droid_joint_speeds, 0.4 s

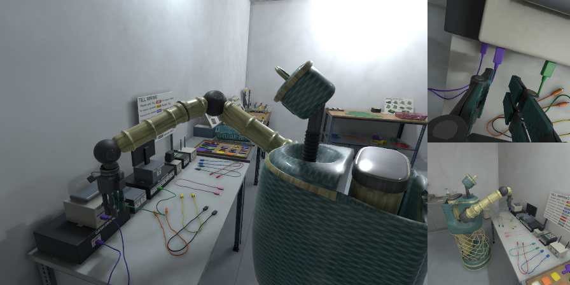R joints 123 -10 68 82 -53 -71 61, 622 349 965, 1 0 -100, 31 -95 0, 28. Torso joints 520. Base. Camera -106 699 1474, 58 -76 -31, -79 -61 2

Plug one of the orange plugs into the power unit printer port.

[0.18, 0.31, -0.10, 0.47, 0.03, 0.16, 0.52, 0.61, 0.002, 0.000, 0.000, 0.000]
